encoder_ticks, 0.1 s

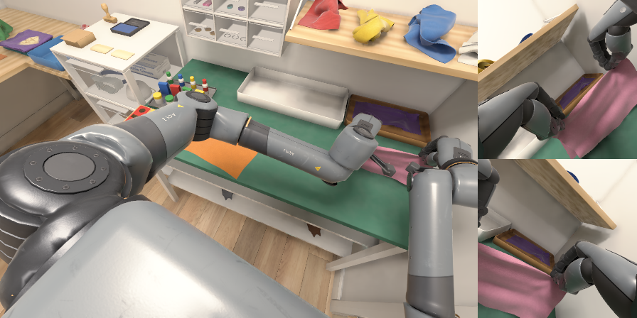R joints 12 16 -11 104 -4 -52 25, 664 -242 134, 44 -1 -90, 90 -3 44, 0, tips 16 50 120, 24 54 124, 6 56 125, -13 49 121. L joints 59 29 -79 94 0 -69 92, 636 -69 133, 42 -5 -91, -90 9 -42, 0, tips 16 -37 123, 24 -51 125, 6 -48 125, -13 -48 121. Torso joints 588. Base. Camera 111 37 610, 48 29 -83, 52 -85 0
2182,2235,1919,3231,2001,1454,2338,0,16,50,120,24,54,124,6,56,125,-13,49,121,2723,2377,1144,3120,2044,1268,3099,0,16,-37,123,24,-51,125,6,-48,125,-13,-48,121,588,0,0,2048

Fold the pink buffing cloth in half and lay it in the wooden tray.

2170,2217,1919,3242,1950,1497,2354,0,22,73,106,22,35,115,6,44,119,-13,49,121,2714,2400,1141,3143,1980,1279,3119,0,22,-72,105,22,-28,113,6,-36,118,-13,-49,121,588,0,0,2048
